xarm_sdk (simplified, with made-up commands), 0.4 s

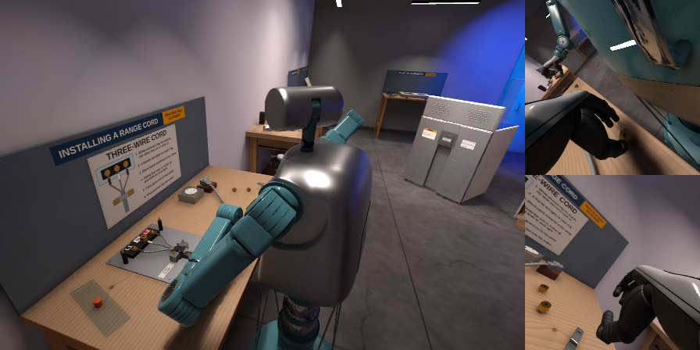R 376 -498 132, 65 2 -76, 76 -16 64, 18, tips 17 23 106, 17 70 108, 6 44 75. L 225 14 46, 0 0 -100, 10 99 0, 35, tips 15 -22 124, 24 -72 126, 6 -72 125. Base. Camera -133 673 723, 39 -80 -45, -89 -45 4
right.set_servo_cartesian([375.9, -498.4, 131.7, 140.2, -6.5, 83.7])
right.set_gripper_position(163)
right.move_thumb(16.7, 23.4, 106.2)
right.move_index(16.8, 70.0, 107.8)
right.move_middle(6.4, 43.6, 74.5)
left.set_servo_cartesian([224.6, 13.6, 45.6, -179.8, -0.1, 174.1])
left.set_gripper_position(306)
left.move_thumb(15.0, -22.1, 124.3)
left.move_index(23.9, -71.6, 125.7)
left.move_middle(6.2, -71.6, 125.4)
base.move(0.0, 0.0, 0.0)

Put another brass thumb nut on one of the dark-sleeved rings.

right.set_servo_cartesian([376.2, -498.5, 131.9, 140.2, -6.5, 83.7])
right.set_gripper_position(164)
right.move_thumb(16.7, 23.5, 106.1)
right.move_index(16.7, 69.9, 107.8)
right.move_middle(6.4, 43.7, 74.6)
left.set_servo_cartesian([223.6, 13.7, 37.7, -179.8, -0.1, 174.1])
left.set_gripper_position(309)
left.move_thumb(15.5, -22.1, 124.6)
left.move_index(23.8, -71.5, 125.7)
left.move_middle(5.6, -72.2, 124.6)
base.move(-0.1, 0.0, 0.0)
